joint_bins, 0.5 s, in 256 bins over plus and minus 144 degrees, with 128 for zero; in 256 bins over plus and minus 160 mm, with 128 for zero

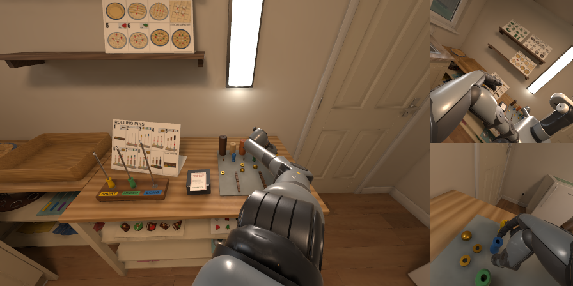R joints -16 62 19 53 29 -71 122, 169 -896 60, 22 -26 -94, -87 -48 -7, 22, tips 16 20 124, 26 73 125, 6 44 74, -13 40 67. L joints 16 60 68 114 -39 102 -105, 169 294 632, -27 -93 -24, -96 28 -1, 96, tips 17 13 122, 29 -106 123, 6 -107 125, -18 -107 121. Torso joints 668. Base. Head -62 34. Camera 92 -78 662, 39 -73 -56, -88 -47 0

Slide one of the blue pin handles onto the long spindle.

129 128 127 126 128 129 128 55 128 130 128 128 126 128 128 128 128 128 128 128 128 128 128 128 128 128 128 255 128 128 128 128 128 128 128 128 128 128 128 128 128 128 128 128 128 128
